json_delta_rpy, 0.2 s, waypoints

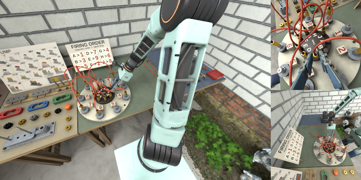R 464 74 85, 10 59 -80, 98 -18 0, 24. Base. Camera -8 105 588, 60 -25 -76, -38 -92 0

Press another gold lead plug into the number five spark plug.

{"arm": {"position": {"x": -0.3, "y": -9.8, "z": 11.0}, "rotation": {"roll": -0.5, "pitch": 0.2, "yaw": 0.0}}, "base": {"forward": 0.1, "left": -0.1, "turn_left": 0.0}}
